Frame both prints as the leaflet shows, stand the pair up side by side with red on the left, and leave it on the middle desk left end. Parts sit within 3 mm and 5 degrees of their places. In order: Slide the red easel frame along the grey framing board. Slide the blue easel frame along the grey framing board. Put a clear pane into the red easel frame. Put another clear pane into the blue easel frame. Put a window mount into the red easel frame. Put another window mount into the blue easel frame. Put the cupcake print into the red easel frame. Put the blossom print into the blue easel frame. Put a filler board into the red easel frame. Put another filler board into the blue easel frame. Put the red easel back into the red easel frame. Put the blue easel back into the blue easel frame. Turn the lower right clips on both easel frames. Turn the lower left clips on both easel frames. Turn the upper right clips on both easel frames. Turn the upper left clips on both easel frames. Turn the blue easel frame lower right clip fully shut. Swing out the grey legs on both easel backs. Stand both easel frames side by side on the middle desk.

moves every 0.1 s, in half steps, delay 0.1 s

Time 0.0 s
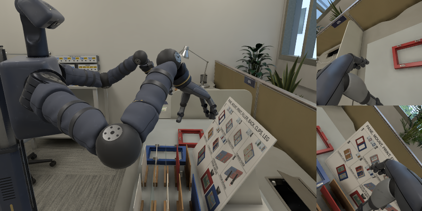C517 R526567431500600501593500537096t515488623i521606624m504606625r487607622l472604602e473555356 L499574543500600500407500463096t515512623i521394624m504394625r487393622l472396602e418562578

hold
R500494500 L500494500
R500482500e500482500 L500482500e500482500
R500466500e500464500 L500466500e500466500
R498452500e500456500 L498452500e500456500
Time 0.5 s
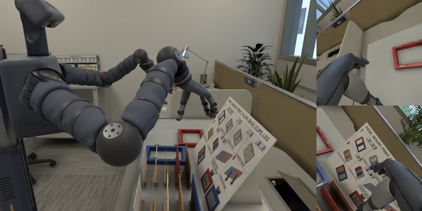C517 R526564431500600501593500537096t515488623i521606624m504606625r487607622l472604602e473554356 L500571543500600500407500463096t515512623i521394624m504394625r487393622l472396602e418560578

R498446500e502454502 L498448500e502452500
R500450500e502454502 L500450500e502452500
R500456500e500458500 L500456500e500456500
R500458500e500458500 L500458500e500458500
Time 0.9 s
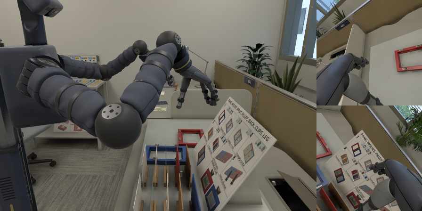C517 R526553431500600500593500537096t515488623i521606624m504606625r487607622l472604602e474544357 L499561543500600500407500463096t515512623i521394624m504394625r487393622l472396602e419550578

R500458500e500458500 L500458500e500458500
R500462500e500460498 L500460500e500460500
R500470500e498464496 L500470500e498466500
R500484500e496476496 L500486500e496480500
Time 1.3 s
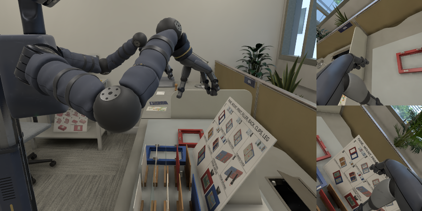C517 R526545431500600500593500537096t515488623i521606624m504606625r487607622l472604602e474536357 L499552543500600500407500463096t515512623i521394624m504394625r487393622l472396602e419541578

hold
hold
hold
hold
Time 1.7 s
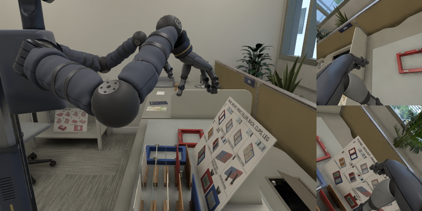C517 R526544431500600500593500537096t515488623i521606624m504606625r487607622l472604602e473533356 L499552543500600500407500463096t515512623i521394624m504394625r487393622l472396602e418539578

hold
B500500504
B500500511
B500500520
R498500504 L498500502 B500500529
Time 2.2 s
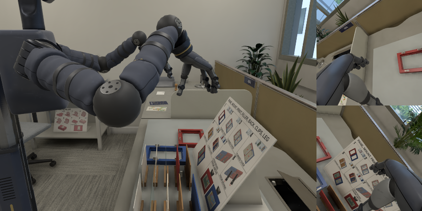C517 R526544433500600501593500538096t515488623i521606624m504606625r487607622l472604602e474533357 L498551545500600500407500462096t515512623i521394624m504394625r487393622l472396602e417539578

B500500538
B500500546
L498500502 B500500552
R500498502 L498500502 B500500559
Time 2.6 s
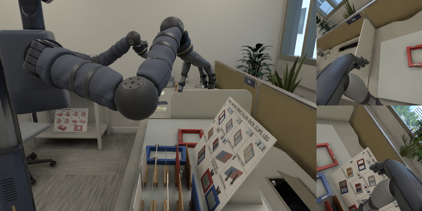C517 R527544449500600501588500547096t515488623i521606624m504606625r487607622l472604602e484533369 L488551557500600500412500453096t515512623i521394624m504394625r487393622l472396602e403539582

B500500565
L498498502 B500500571
R498500502 B500500575
B500500578
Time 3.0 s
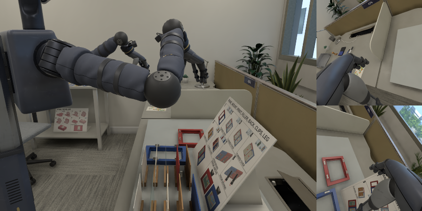C517 R526544478500600501578500563096t515488623i521606624m504606625r487607622l472604602e499533391 L467551577500600500422500437096t515512623i521394624m504394625r487393622l472396602e379539585

L498500500 B500500581
B500500583
B500500585
B500500585
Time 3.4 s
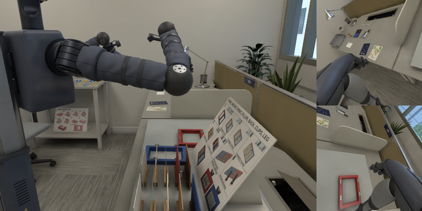C517 R516544513500600500561500580096t515488623i521606624m504606625r487607622l472604602e510533422 L435551595500600500440500420096t515512623i521394624m504394625r487393622l472396602e348539583

B500500584
B500500582
B500500579
B500500576
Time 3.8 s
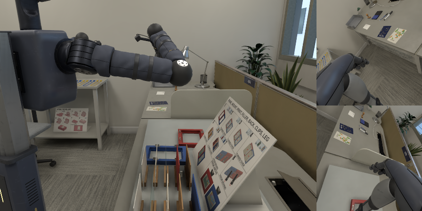C517 R498544546500600500539500592096t515488623i521606624m504606625r487607622l472604602e514533457 L399551606500600500461500408096t515512623i521394624m504394625r487393622l472396602e317539572

B500500571
B500500566
B500500559
B500500553
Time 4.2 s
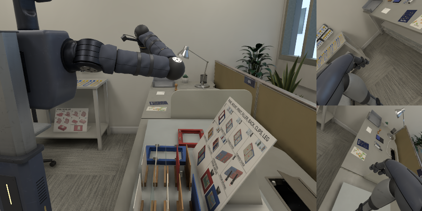C517 R475544570500600500519500598096t515488623i521606624m504606625r487607622l472604602e511533486 L366551608500600500481500402096t515512623i521394624m504394625r487393622l472396602e294539557

B500500546
R502500498 B500500538
L502500500 B500500530
L504498500 B500500521
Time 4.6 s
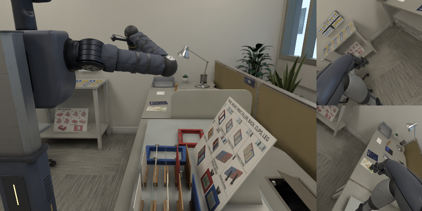C517 R458544583500600500505500600096t515488623i521606624m504606625r487607622l472604602e505533505 L345551605500600500495500400096t515512623i521394624m504394625r487393622l472396602e280539545

R504500498 B500500513
L504500500 B502500505
B509500500
B521500499
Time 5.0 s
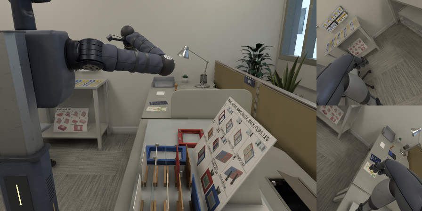C517 R453544586500600500500500600096t515488623i521606624m504606625r487607622l472604602e503533510 L339551604500600500500500400096t515512623i521394624m504394625r487393622l472396602e277539541

R500502506 B535500499
B547500500
B556500500
B562500500
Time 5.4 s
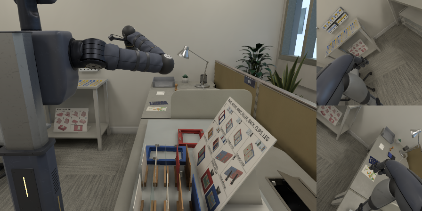C517 R453543599500600501501499600096t515488623i521606624m504606625r487607622l472604602e503533523 L339551616500600500500500400096t515512623i521394624m504394625r487393622l472396602e277539554

B564500499
B562500499
B557500500
B549500500
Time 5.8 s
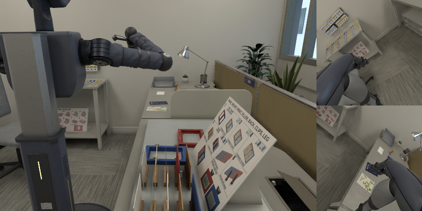C517 R454544626500600500501500600096t515488623i521606624m504606625r487607622l472604602e503533550 L340551644500600500500500400096t515512623i521394624m504394625r487393622l472396602e277539581

B539500500
B526500500
L499494492 B512500500
B503500498
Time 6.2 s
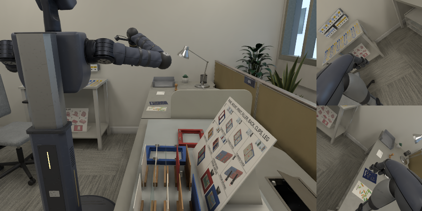C517 R454544644500600500501500600096t515488623i521606624m504606625r487607622l472604602e504533567 L340552662500600499500499400096t515512623i521394624m504394625r487393622l472396602e277539598

B499500493
B499500485
B500500478
L504502504 B500500472
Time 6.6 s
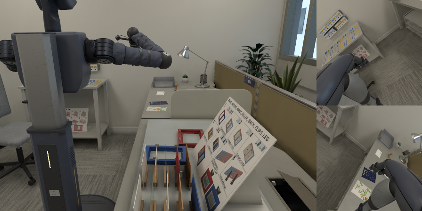C517 R456544642500600500503500600096t515488623i521606624m504606625r487607622l472604602e505532565 L342551662500600500498500400096t515512623i521394624m504394625r487393622l472396602e279539601

B500500466
R502498496 B500500460
B500500454
R502500498 B500500448
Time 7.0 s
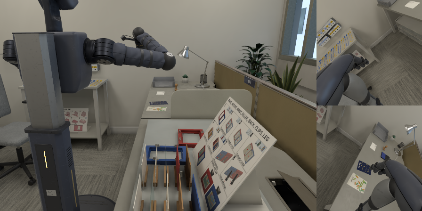C517 R468544634500600500512500599096t515488623i521606624m504606625r487607622l472604602e509532552 L357551665500600500488500401096t515512623i521394624m504394625r487393622l472396602e288539610

B500500443
L502500500 B500500439
B500500434
L502500498 B500500430
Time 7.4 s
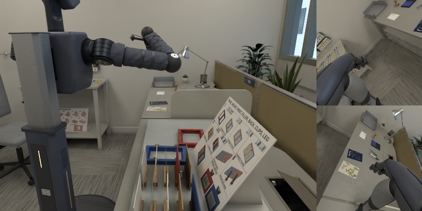C517 R487544617500600500528500596096t515488623i521606624m504606625r487607622l472604602e514532529 L382551666500600500472500404096t515512623i521394624m504394625r487393622l472396602e305539623

B500500426
R502500498 B500500423
B500500419
B500500417
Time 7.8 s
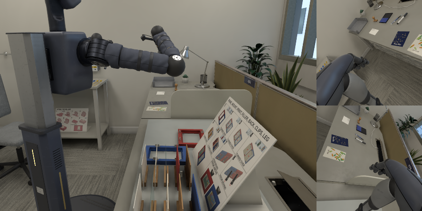C517 R507544590500600500548500588096t515488623i521606624m504606625r487607622l472604602e514532499 L415551660500600500452500412096t515512623i521394624m504394625r487393622l472396602e331539635

L500498498 B500500415
B500500414
B500500413
B500500413
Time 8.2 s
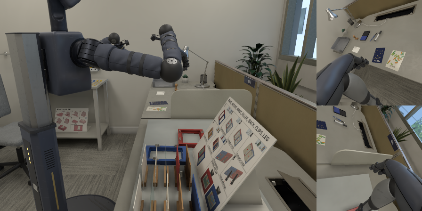C517 R522544555500600500569500573096t515488623i521606624m504606625r487607622l472604602e506532465 L451551646500600500432500427096t515512623i521394624m504394625r487393622l472396602e362539642

B500500412
B500500413
B500500414
B500500416
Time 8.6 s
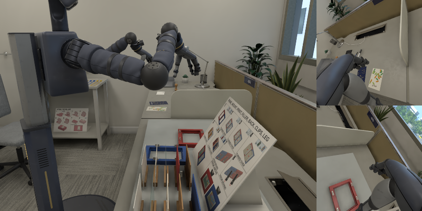C517 R528544521500600501583500556096t515488623i521606624m504606625r487607622l472604602e489532433 L479551625500600500417500444096t515512623i521394624m504394625r487393622l472396602e396539641

B500500418
B500500421
B500500424
B500500427
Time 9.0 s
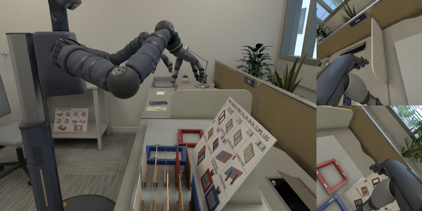C517 R524544479500600501595500531096t515488623i521606624m504606625r487607622l472604602e467532408 L505551593500600500405500469096t515512623i521394624m504394625r487393622l472396602e426539632

B500500431
B500500436
B500500441
B500500446
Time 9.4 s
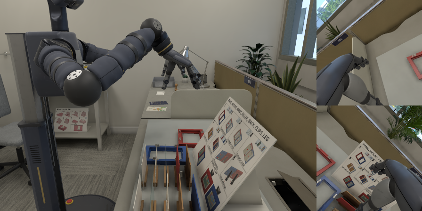C517 R514544449500600501599500511096t515488623i521606624m504606625r487607622l472604602e443532391 L519551564500600500401500489096t515512623i521394624m504394625r487393622l472396602e450539619

R500498502 L500500504 B500500451
B500500457
R500500504 B500500463
L498500502 B500500469
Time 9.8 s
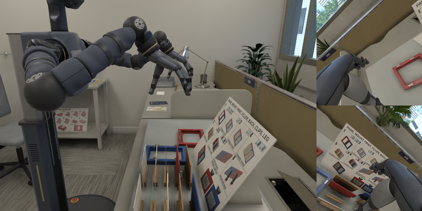C517 R503544429500600501600500496096t515488623i521606624m504606625r487607622l472604602e424532382 L525551543500600500400500504096t515512623i521394624m504394625r487393622l472396602e464539607

B500500476
B500500482
R502498502 L500500504 B500500489
B500500495
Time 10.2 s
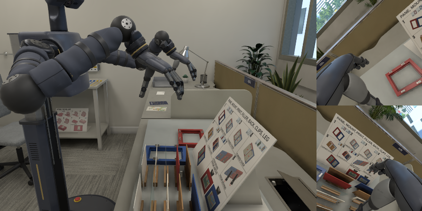C517 R496544420500600501599500488096t515488623i521606624m504606625r487607622l472604602e414532379 L526551531500600500401500512096t515512623i521394624m504394625r487393622l472396602e471539600

R500500502 L500500502
hold
hold
hold
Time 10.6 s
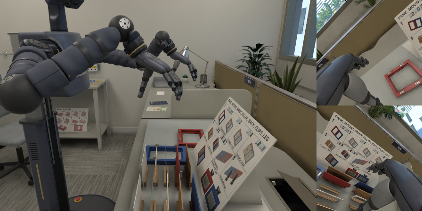C517 R495544419500600500599500487096t515488623i521606624m504606625r487607622l472604602e413532379 L527551530500600500401500513096t515512623i521394624m504394625r487393622l472396602e472539600

hold
Lr500501500
Li501500500m501500500r500518501l500505503
Li502500500r501548490l503533506
Lm502500500r502563461l507560489
Li502500500r502546449l507559461
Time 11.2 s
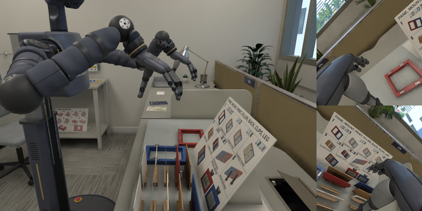C517 R495544419500600500599500487096t515488623i521606624m504606625r487607622l472604602e414532379 L527551530500600500401500512096t515512623i522395624m505394625r488413622l472404607e472539600

Lr502519456l502532454
Lr501503479l501507468
Ll501499490
Lr500500497l501500495
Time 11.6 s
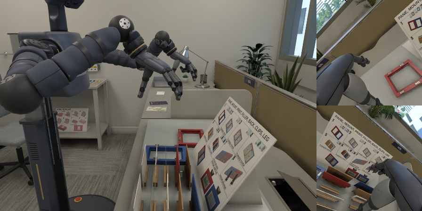C517 R495544419500600500599500487096t515488623i521606624m504606625r487607622l472604602e414532379 L527551530500600500401500512096t515512623i524395624m506394625r490459569l478461564e472539600

Rr500499500 Ll501500498
Ri501500500m501500500r500482501l500495503
Ri502500500r501452490l503467506 Ll500500499
Rm502500500r502437461l507440489
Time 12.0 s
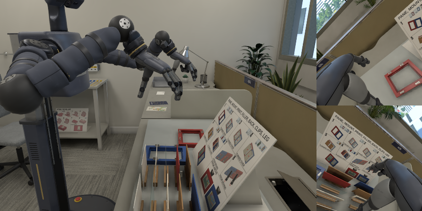C517 R495544419500600500599500487096t515488623i522605624m504606625r487597623l472602604e414532379 L527551530500600500401500512096t515512623i524395624m506394625r490460566l479461560e472539600

Ri502500500r502454449l507441460
Rr502480458l502468454
Rr501497482l501493468
Rl501501491
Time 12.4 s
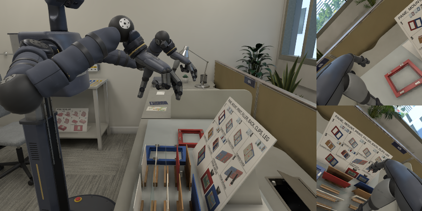C517 R495544419500600500599500487096t515488623i524605624m506606625r490540572l478538567e414532379 L527551530500600500401500512096t515512623i524395624m506394625r490460566l479461560e472539600

Rr500500495l501501496
R500500504502500500500
R501502510506500500500r500500498l500500498
R502506522512500501500r500500499l500500499
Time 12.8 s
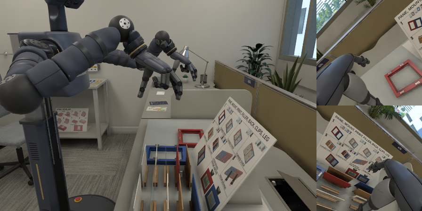C517 R495544420500600502599500487096t515488623i524605624m506606625r490540567l479539560e414533379 L527551530500600500401500512096t515512623i524395624m506394625r490460566l479461560e472539600

R503510536520502502500e504500502
R504514548526502504500e504500502
R505514558535504505500e504502502
R502514570543506509500e506506503
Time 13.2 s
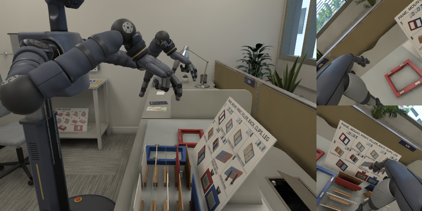C517 R496546429498598517599504487096t515488623i524605624m506606625r490540566l479539560e414533379 L527551530500600500401500512096t515512623i524395624m506394625r490460566l479461560e472539600

R501512580549508512500e510504505
R497510589555510516500e508506505
R494504597562514521500e508510505
R492498601569518528500e513506507
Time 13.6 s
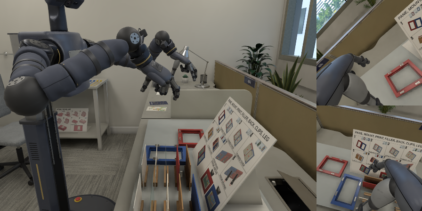C517 R496548448491585553597520484096t515488623i524605624m506606625r490540566l479539560e416534380 L527551530500600500401500512096t515512623i524395624m506394625r490460566l479461560e472539600

R490490601573520538500e513508507
R492480597578524546500e513510509
R494474593581528556500e513512509
R497468585582530566500e513512509
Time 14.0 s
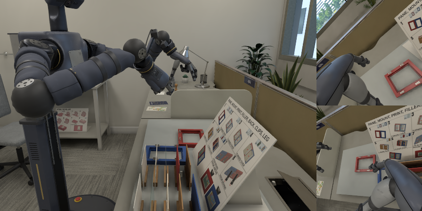C517 R493544470484541590583555490096t515488623i524605624m506606625r490540566l479539560e419536382 L527551530500600500401500512096t515512623i524395624m506394625r490460566l479461560e472539600

R506464576582532576500e515512511
R515464563583534583500e515510511
R526472548582536594500e513514511
R537480535581536602500e513516511
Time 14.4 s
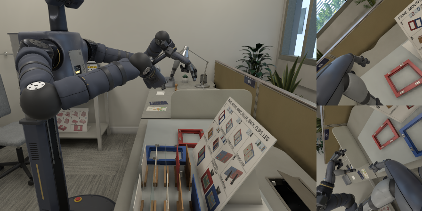C517 R496534486503477597540589520096t515488623i524605624m506606625r490540566l479539560e422538384 L527551530500600500401500512096t515512623i524395624m506394625r490460566l479461560e472539600

R550490524581536608500e517512513
R567490511583538610500e521508514
R586478497585542605500e528504518
R597472484586544599500e532502521
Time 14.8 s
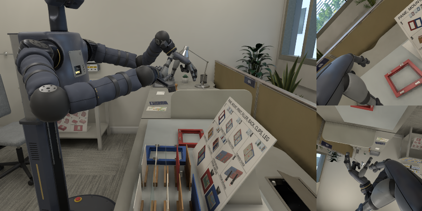C517 R511530489559450564484570569096t515488623i524605624m506606625r490540566l479539560e426541387 L527551530500600500401500512096t515512623i524395624m506394625r490460566l479461560e472539600

R596480474586544593500
R590500469584544591500
R580520469580544590500
R566538473577544588500
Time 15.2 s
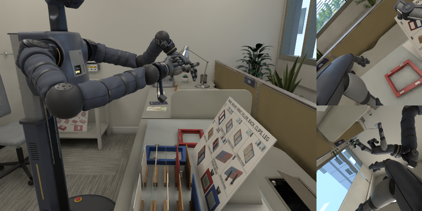C517 R532529482598484514486502599096t515488623i524605624m506606625r490540566l479539560e433541392 L527551530500600500401500512096t515512623i524395624m506394625r490460566l479461560e472539600

R550552478575542584500e532496525
R535564483571544582500e530492524
R519566486565544579500e530488524
R505568488558546573500e528486522
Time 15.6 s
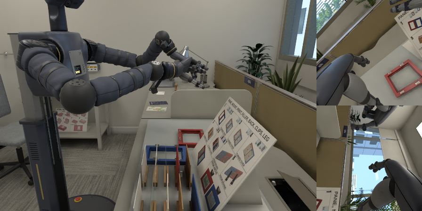C517 R542543476589545491531455584096t515488623i524605624m506606625r490540566l479539560e440539398 L527551530500600500401500512096t515512623i524395624m506394625r490460566l479461560e472539600

R493568487550546568500e526482520
R485562487543548565500e524478518
R479556488539548559500e521478516
R473548490532546552500e517480513
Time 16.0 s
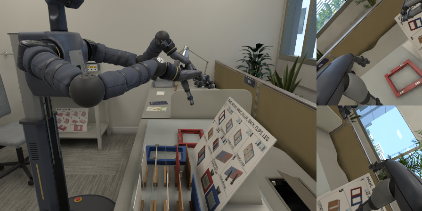C517 R539559474552585490577458548096t515488623i524605624m506606625r490540566l479539560e446536402 L527551530500600500401500512096t515512623i524395624m506394625r490460566l479461560e472539600

R469542490526542546500e517482515
R467534491519540541500e515482513
R467530493515536535500e513484511
R471520494510532529500e513486513
